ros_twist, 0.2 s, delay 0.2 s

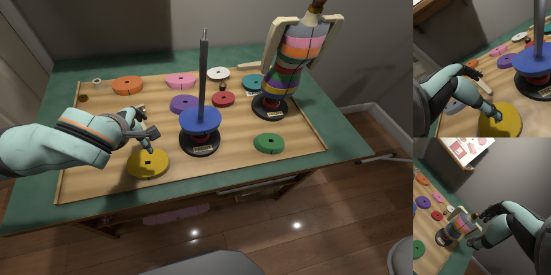R 421 -374 464, 17 1 -99, 98 8 17, 51, tips 13 8 104, 18 71 105, 3 71 105. L 479 36 128, 10 -31 -94, -99 -11 -7, 81, tips 12 10 103, 18 -86 105, 3 -86 105. Base. Head -14 43. Camera 189 -22 507, 53 -18 -83, -24 -97 6

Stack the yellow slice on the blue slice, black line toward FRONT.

right_twist: {linear: {x: 0.000, y: 0.000, z: 0.000}, angular: {x: 0.00, y: 0.00, z: 0.00}}
right_gripper: {position: 0.051}
right_thumb: {thumb_x: 0.000, thumb_y: 0.000, thumb_z: 0.000}
right_index: {index_x: 0.000, index_y: 0.000, index_z: 0.000}
right_middle: {middle_x: 0.000, middle_y: 0.000, middle_z: 0.000}
left_twist: {linear: {x: -0.065, y: 0.027, z: -0.062}, angular: {x: 0.57, y: 0.07, z: -0.41}}
left_gripper: {position: 0.065}
left_thumb: {thumb_x: 0.000, thumb_y: 0.006, thumb_z: 0.001}
left_index: {index_x: 0.000, index_y: 0.015, index_z: -0.002}
left_middle: {middle_x: 0.000, middle_y: 0.017, middle_z: 0.001}
cmd_vel: {linear: {x: 0.000, y: 0.000}, angular: {z: 0.00}}
head: {pan: 0.00, tilt: 0.00}
